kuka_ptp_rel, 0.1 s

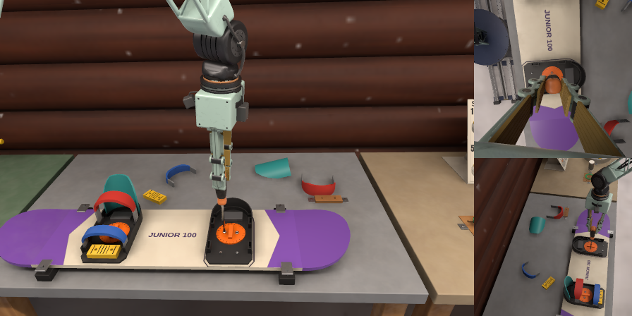R joints 28 26 115 5 39 -109, 619 -285 241, 2 5 -100, 98 -22 1, 32. Torso joints 145. Camera -92 -367 717, 86 5 -51, 4 -100 -3

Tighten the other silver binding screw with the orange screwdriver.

PTP_REL {A1 0.02, A2 -0.28, A3 0.52, A4 0.12, A5 -0.76, A6 8.38}
GRIP(16.9)
